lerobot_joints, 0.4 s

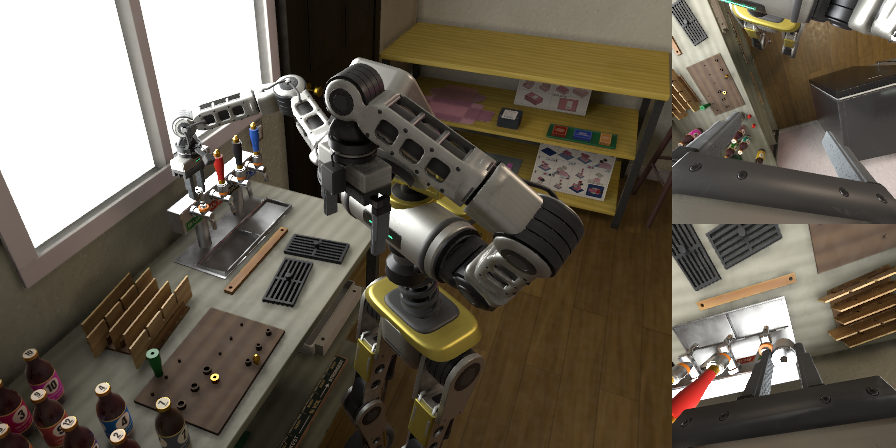R joints 34 110 -51 84 -71 78 -140, 268 -627 298, 1 0 -100, 88 48 1, 30. L joints 154 32 -99 89 -33 115 -114, 280 136 643, 0 0 -100, 0 100 0, 110. Torso joints 486. Base. Camera 665 661 1124, -45 -67 -59, -82 57 -1
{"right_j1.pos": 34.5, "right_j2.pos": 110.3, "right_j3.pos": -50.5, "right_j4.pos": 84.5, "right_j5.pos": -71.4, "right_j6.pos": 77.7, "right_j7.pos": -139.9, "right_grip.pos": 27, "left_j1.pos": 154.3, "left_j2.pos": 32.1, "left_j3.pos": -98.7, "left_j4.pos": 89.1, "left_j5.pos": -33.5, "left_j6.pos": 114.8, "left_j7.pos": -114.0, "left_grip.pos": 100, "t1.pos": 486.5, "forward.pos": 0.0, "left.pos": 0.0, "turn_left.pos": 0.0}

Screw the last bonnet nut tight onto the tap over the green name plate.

{"right_j1.pos": 34.8, "right_j2.pos": 109.8, "right_j3.pos": -52.4, "right_j4.pos": 74.3, "right_j5.pos": -69.9, "right_j6.pos": 79.5, "right_j7.pos": -149.2, "right_grip.pos": 0, "left_j1.pos": 154.3, "left_j2.pos": 32.2, "left_j3.pos": -98.7, "left_j4.pos": 89.2, "left_j5.pos": -33.5, "left_j6.pos": 114.8, "left_j7.pos": -114.0, "left_grip.pos": 100, "t1.pos": 486.5, "forward.pos": 0.0, "left.pos": 0.0, "turn_left.pos": 0.0}
